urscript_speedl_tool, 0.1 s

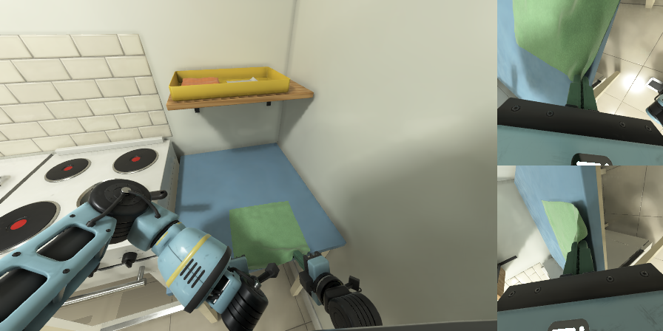R 160 570 221, -25 58 78, 15 82 -56, 2. L -30 582 186, -11 82 56, 20 56 -80, 2. Base. Head -3 40. Camera 1403, 0 64 76, 100 0 0

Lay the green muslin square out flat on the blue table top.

speedl(in_tool([-0.009, -0.056, -0.024, -0.06, 0.11, 0.02]), a=5) # right
rq_move(255) # right
speedl(in_tool([0.000, 0.000, 0.000, 0.00, 0.00, 0.00]), a=5) # left
rq_move(255) # left
set_base([0.000, 0.000, 0.00])
set_head([0.00, 0.00])
